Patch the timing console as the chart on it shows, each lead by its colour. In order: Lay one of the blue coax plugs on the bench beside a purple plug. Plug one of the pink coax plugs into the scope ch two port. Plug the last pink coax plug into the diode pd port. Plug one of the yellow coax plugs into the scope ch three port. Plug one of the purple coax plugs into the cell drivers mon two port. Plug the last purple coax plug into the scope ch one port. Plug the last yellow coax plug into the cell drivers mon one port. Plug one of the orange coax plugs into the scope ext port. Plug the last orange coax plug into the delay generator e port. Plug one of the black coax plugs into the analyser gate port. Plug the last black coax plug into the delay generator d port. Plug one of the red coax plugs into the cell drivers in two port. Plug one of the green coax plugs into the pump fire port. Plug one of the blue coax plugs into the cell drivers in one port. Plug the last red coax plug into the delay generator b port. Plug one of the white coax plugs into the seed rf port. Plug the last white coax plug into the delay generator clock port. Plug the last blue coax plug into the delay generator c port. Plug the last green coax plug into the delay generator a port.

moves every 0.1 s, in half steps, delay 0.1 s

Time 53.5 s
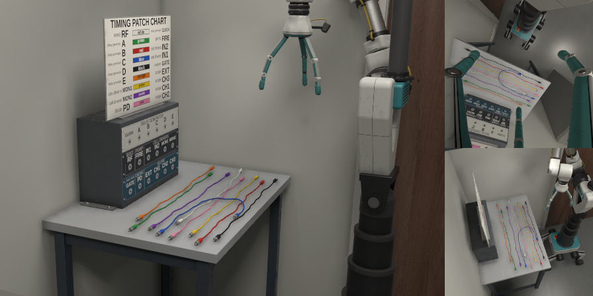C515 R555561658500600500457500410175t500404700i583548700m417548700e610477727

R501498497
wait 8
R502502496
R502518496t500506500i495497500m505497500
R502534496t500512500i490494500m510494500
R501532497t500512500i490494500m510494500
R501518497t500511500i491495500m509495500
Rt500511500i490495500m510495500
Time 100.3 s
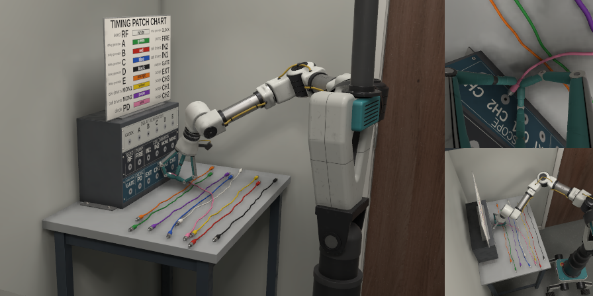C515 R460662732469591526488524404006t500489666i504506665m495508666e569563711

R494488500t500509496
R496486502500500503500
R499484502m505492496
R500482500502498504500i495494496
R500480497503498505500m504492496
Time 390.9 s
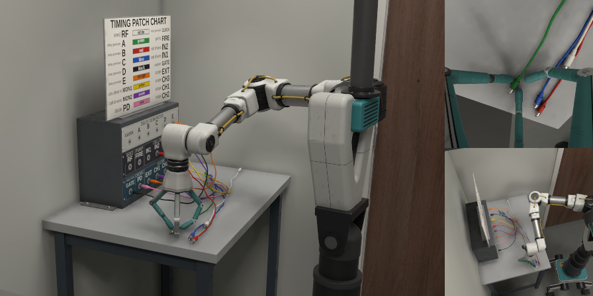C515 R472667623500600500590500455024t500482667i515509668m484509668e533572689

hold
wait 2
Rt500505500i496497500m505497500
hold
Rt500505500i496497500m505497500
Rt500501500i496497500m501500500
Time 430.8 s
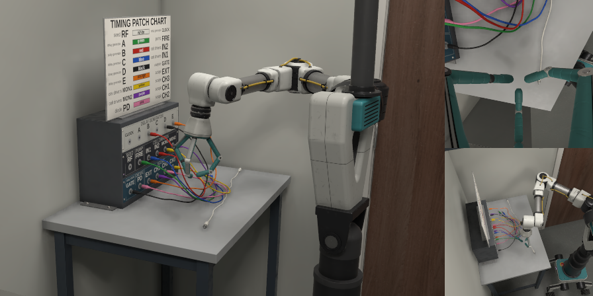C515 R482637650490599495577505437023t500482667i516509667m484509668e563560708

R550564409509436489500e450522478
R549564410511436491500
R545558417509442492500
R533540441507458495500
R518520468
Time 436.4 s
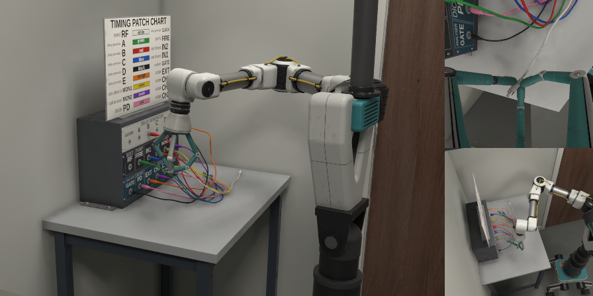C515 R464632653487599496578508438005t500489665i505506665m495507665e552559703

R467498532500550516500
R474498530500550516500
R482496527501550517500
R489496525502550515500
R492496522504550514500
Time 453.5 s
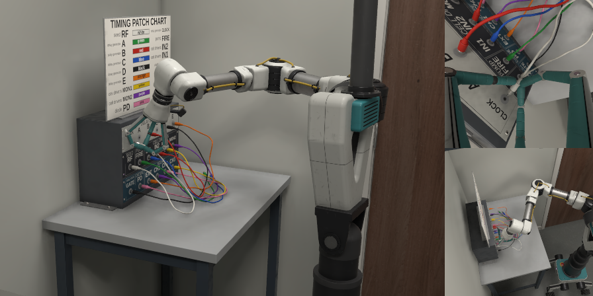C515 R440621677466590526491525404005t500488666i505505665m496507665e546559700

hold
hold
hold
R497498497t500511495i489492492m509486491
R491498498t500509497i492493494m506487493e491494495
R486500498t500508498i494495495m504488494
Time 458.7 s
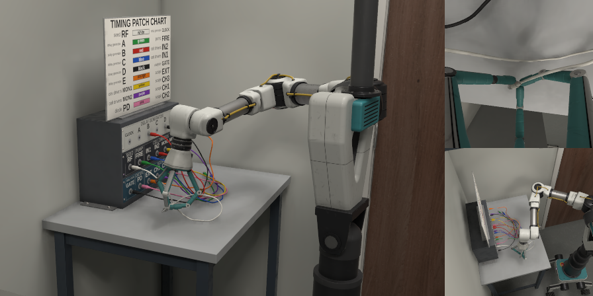C515 R466658640487598488569500427007t500487667i506505666m494506666e549573701

R501536498
R501528498t500507497i497497498m504495498
R500522497
R500512497
hold
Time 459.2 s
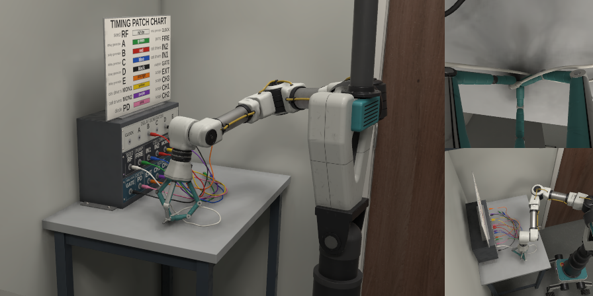C515 R467666640488598488569500428006t500488667i506505666m494506666e549577701

hold
hold
hold
Rt500502498i501500499m498497500
Rt500493499i510505501m490503501
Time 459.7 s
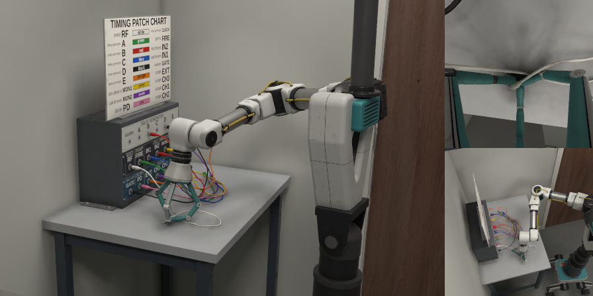C515 R467667640487598488569500428006t500488667i506505666m495507666e549578701

Rt500487500i515508501m484506502
Rt500487501i515508502m485507502
Rt500493501i511506501m492504501
Ri507504501
Ri505503501
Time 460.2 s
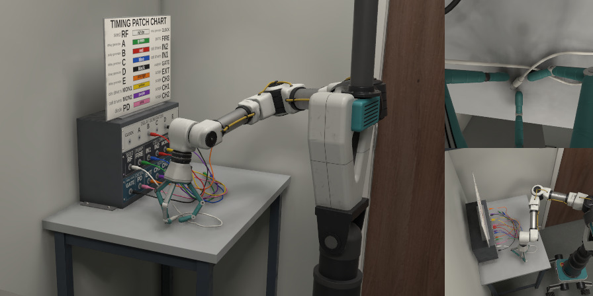C515 R467667640488598488569500428039t500473668i523513667m478513668e549578701

hold
Ri501501501
Ri500500501
Ri499500501
Ri499500501
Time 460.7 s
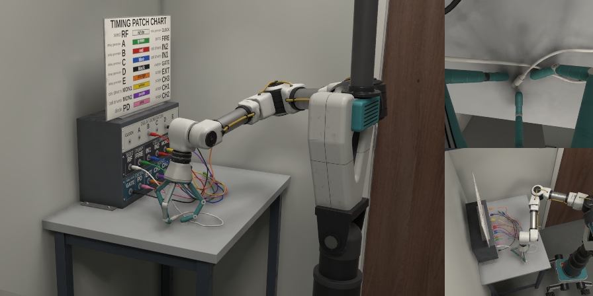C515 R467667640488598488569500428042t500473668i526515667m477513668e549578701

Ri498500501
hold
Ri498500500
hold
R501500498i499499500
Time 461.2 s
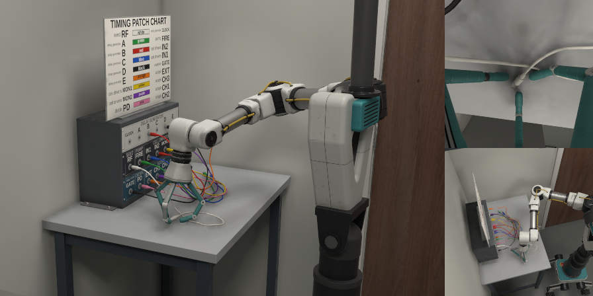C515 R467667640488598488569500428040t500473668i523514668m477513668e549578701

hold
R501500498
hold
hold
R500492497
R501482496i501500500
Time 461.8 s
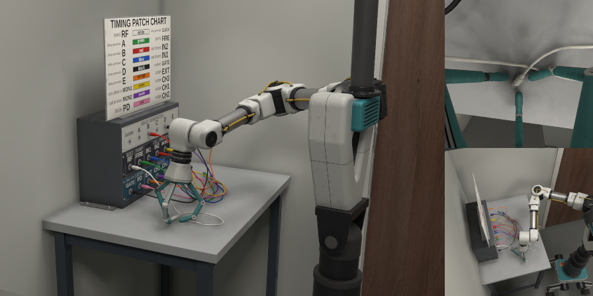C515 R467667640488599488569500428039t500473668i522513667m477513668e549578701

R498472493503500500500
R494464492505500497500
R488454487509500492500
R482448484513500488500e448456471
R477440480516500482500
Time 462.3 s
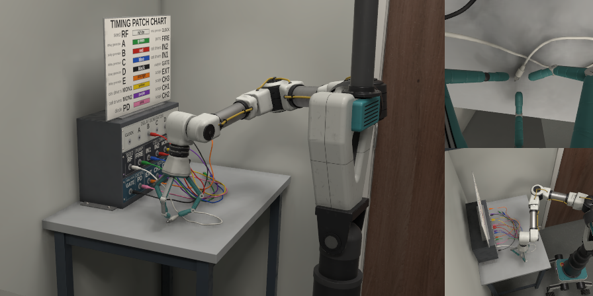C515 R466661639490599491569500428040t500473668i523513668m477513668e547575700

R474440478519500482500
R482454481
hold
R500490497503502497500
hold
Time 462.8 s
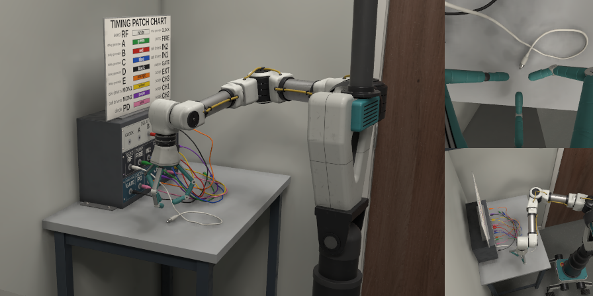C515 R463652637499600500569501428040t500473668i523513668m477513668e535566692

hold
hold
Rt500505500i496497500m505497500
hold
Rt500505500i496498500
Rt500501500i499500500m501500500
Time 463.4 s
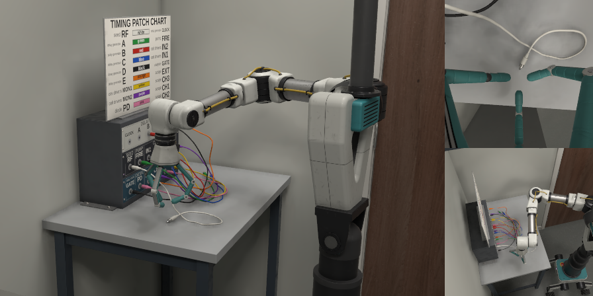C515 R463652637500600500569500427032t500477668i520511667m481511668e535566692

Rt500503498i496498498m504498498
Rt500502500i498499500m502499500
Rt500502499i498499499m502499499
Rt500505498i495497498m505497498
Rt500501500i499500500m501499500
Rt500503499i497498499m504498499
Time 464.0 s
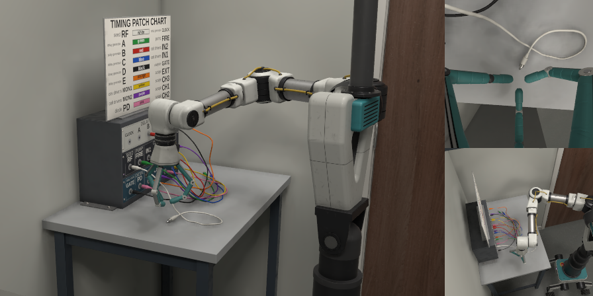C515 R463652637500600500569500427021t500482666i515509666m486508666e535566692

Rt500498502i502501502m497502502
hold
hold
R522518517500492500500
R541540533500486500500
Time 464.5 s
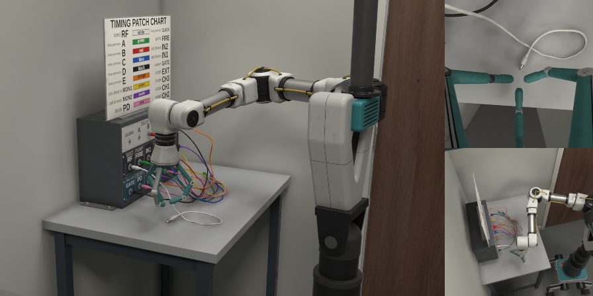C515 R463652637500600500569500427023t500482667i515509667m485509668e535566692

R548558539500484500500
R538560530500488500500
R521554516
R507544504
R501532498
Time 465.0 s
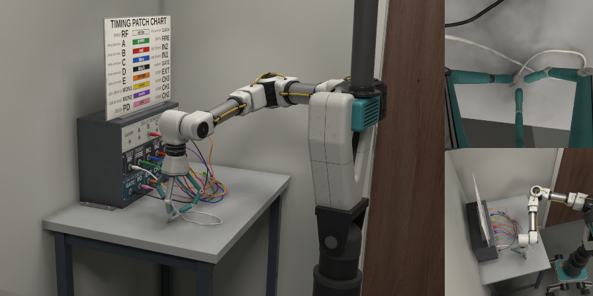C515 R470662643500600500575500434023t500482668i515509667m485509668e542571697

R500522497
hold
hold
hold
hold
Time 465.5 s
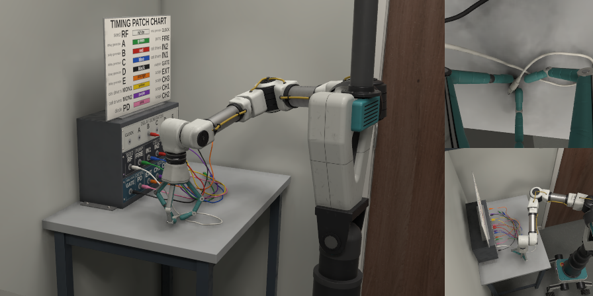C515 R470667643500600500575500434023t500482668i515509667m485509668e542574696

R503498497
hold
R503498500
hold
hold
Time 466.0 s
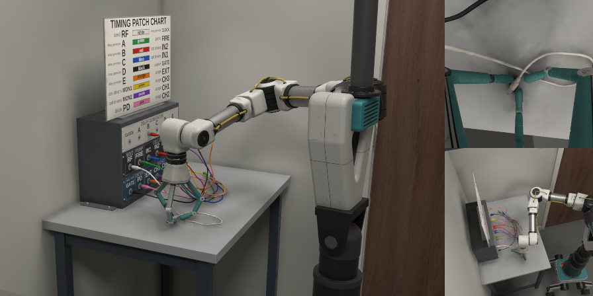C515 R470667643500600500575500434023t500482668i515509667m485509668e542574696

hold
Rt500503500i498499500m502498500
Rt500505500i496498500m504497500
Rt500505500i496498500m504497500
Rt500505500i496498500m504497500
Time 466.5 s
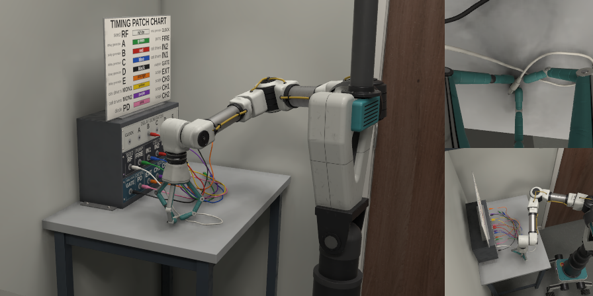C515 R470667643500600500575500434018t500485668i513508667m486508668e542574697

Rt500499500i496498501m499500500
Rt500502499i499499500m502499499
Rt500505497i497497497m505497497
Rt500509495i494496495m509494495
Rt500509495i492495495m509494495
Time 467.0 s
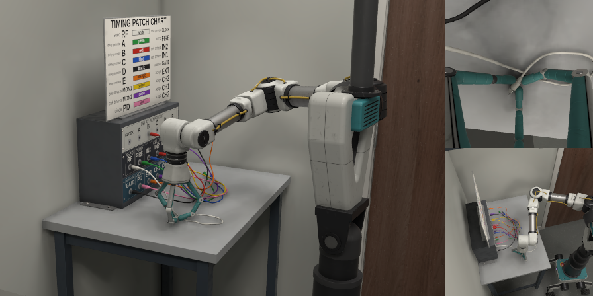C515 R470667644500600500575500434012t500487668i509506667m489507667e542574697

Rt500509495m507493495
Ri496494497
Rm504493496
hold
hold
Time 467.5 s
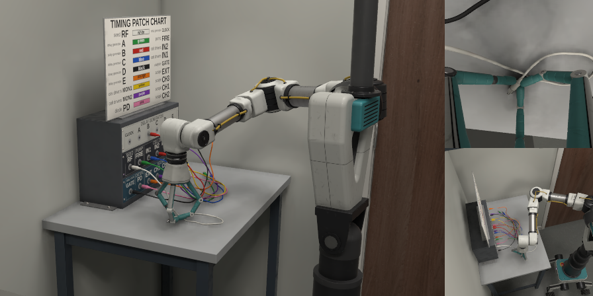C515 R470667644500600500575500434007t500488667i506506665m494507666e542574697

Rt500504498i498497499m502496498
Rt500500501i499500500m501500500
Rt500499500i501500500m499500500
Rt500499500i502501500m498501500
Rt500498499i502501500m497501500
Rt500498499i503501500m497501500
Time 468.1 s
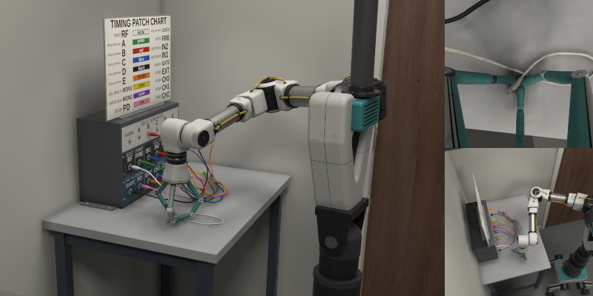C515 R470667644500600500575500434010t500486667i507507666m493508667e542574697

Rt500495499i506502500m494502500
Rt500497500i506502501m494501500
Rt500499501i505501502m495500501
Ri503500501
hold
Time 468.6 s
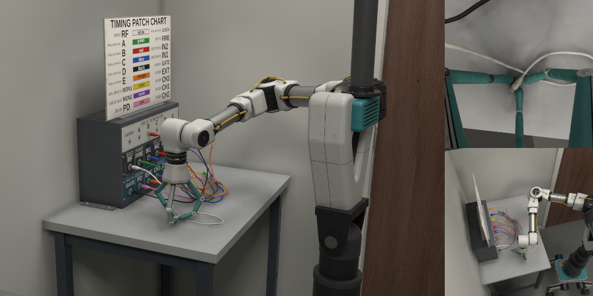C515 R470667644500600500575500434022t500482667i514509667m485509667e542574697

hold
hold
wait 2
R503500500
hold
hold
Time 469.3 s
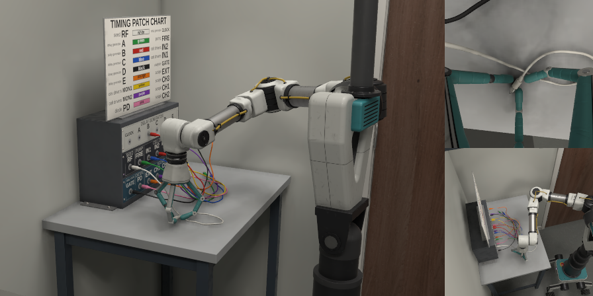C515 R470667644500600500575500434023t500482667i515509667m485509668e542574697

hold
hold
hold
R501498498
R503498500
R504496501
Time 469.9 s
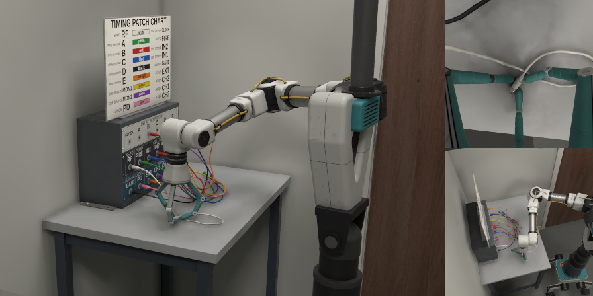C515 R470667644500600500575500434023t500482667i515509667m485509668e542574697

R506496502e506492505
R507494504
R507496504
hold
R503498500
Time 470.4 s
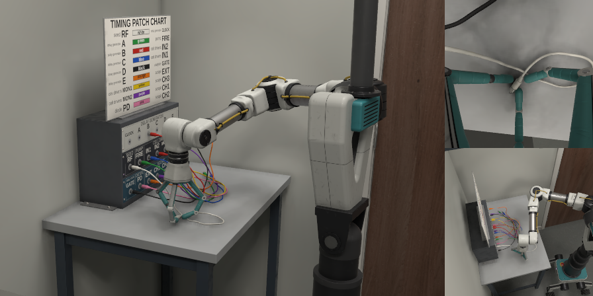C515 R471667645500600500575500434023t500482667i515509667m485509668e543573698

hold
hold
Rt500505500i496498500m504497500
hold
R500498497t500505500i496498500m504497500
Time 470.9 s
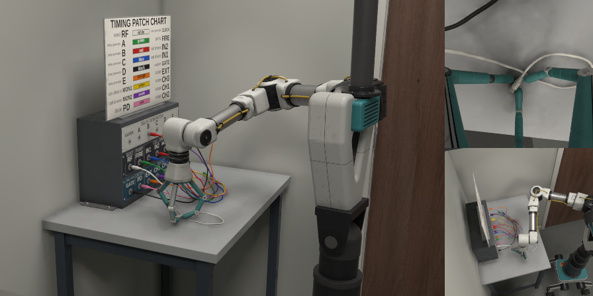C515 R472667645500600500575500434021t500484667i515508667m485508668e544573698

Rt500499500i496498501m499500500
Rt500499500i496497501m499500500
Rt500502499i499499500m502499499
Rt500507497i498498497m507496497
Rt500510495i495496495m510494495
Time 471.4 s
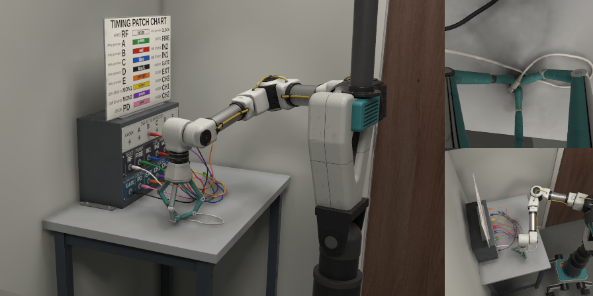C515 R472667645500600500575500434013t500486668i509506668m487507668e544573698

Ri493495495m508494495
Rm505493495
Ri495494496m503493496
Rt500507497i497494496
Rm502492496
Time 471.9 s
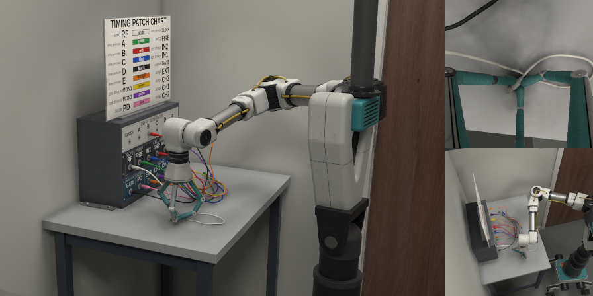C515 R472667645500600500575500434008t500488666i506506666m493507666e544573698

hold
hold
hold
hold
R501490498i498493496m502492496
R506482500500504500500
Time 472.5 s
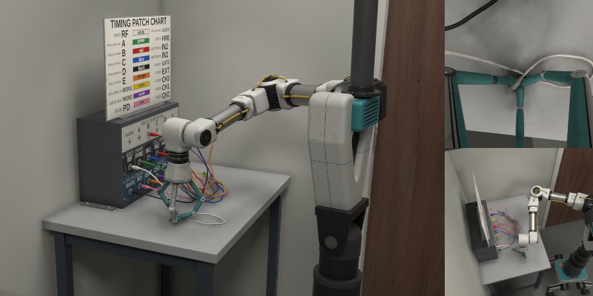C515 R472667645500600500575500434008t500488666i506506666m493507666e544573698

R510474504500510500500
R518470507500518500500
R522474511500530500500m501491497
R526480512500538500500
R529488512500544500500t500509496i495494496m506494495
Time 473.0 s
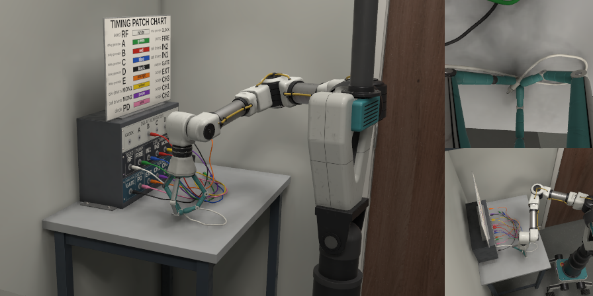C515 R474662647500600500566500425008t500488666i506506666m493507667e546571700

R531492513500548500500
R531494513500550500500
R529494515501550498500
R528494514501550498500e531500516
R528494514501550498500e531498516
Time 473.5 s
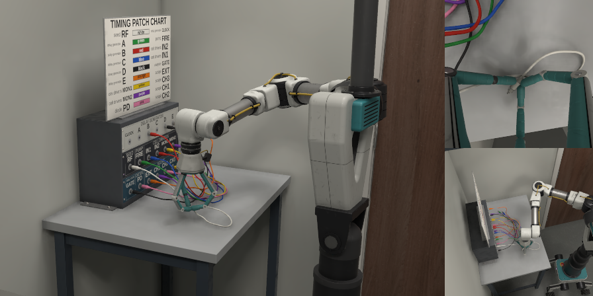C515 R481661650500600500537500407007t500488666i506507666m495508666e553571703

R528496514500550500500e529496515
R529496515500552500500
R529496515500552500500
R529496515500550500500
R529498515500550500500
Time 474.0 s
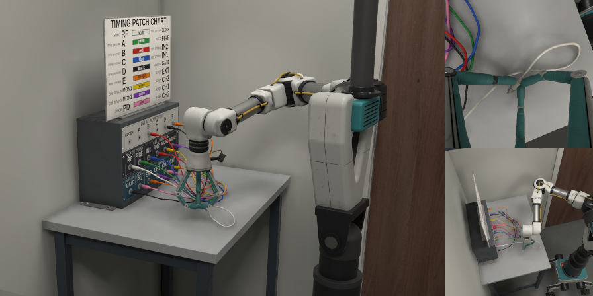C515 R486660654500600500500500400007t500488666i506507666m495508666e559571706

R529500515500550500500
R531502516500550500500
R531502516500550500500
R531502516500550500500
R530502518500550500500
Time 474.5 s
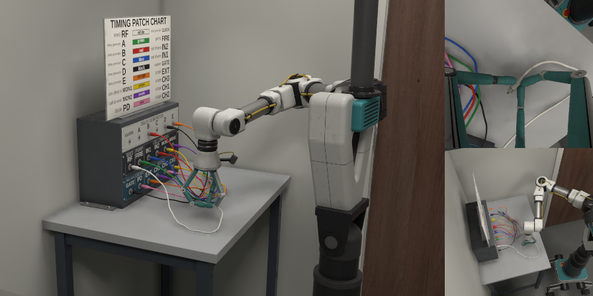C515 R493661658500600500464500407007t500488666i506507666m495508666e566573709

R531504516500550500500
R531504516501550498500e536500510
R531504516501550498500
R531502516501550498500
R529506515500546500500
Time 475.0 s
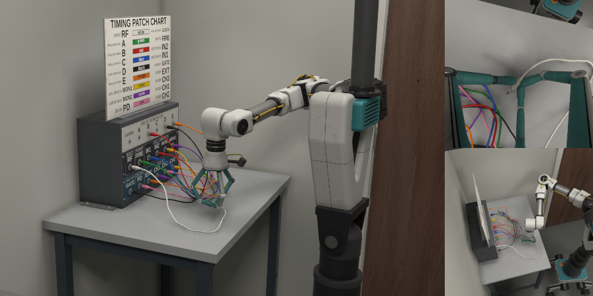C515 R499662662500600500433500426007t500488666i506507666m495508666e573573711

R527508515500542500500
R521514513500534500500
R516518509500526500500
R510520504500518500500
R506516500
